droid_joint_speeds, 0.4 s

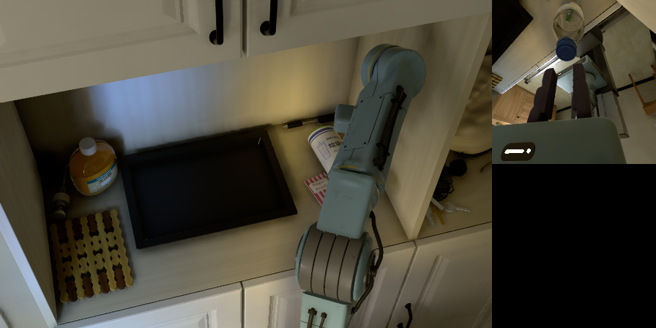R joints 13 18 -25 68 -31 118 130, 476 -230 267, 0 1 -100, -42 -91 -1, 22. Torso joints 539. Base. Camera -236 205 1265, 59 -16 -79, -26 -97 1

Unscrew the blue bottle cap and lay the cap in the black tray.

[0.00, 0.00, 0.00, 0.00, 0.00, 0.01, 0.00, 0.74, 0.000, 0.000, 0.000, 0.000]
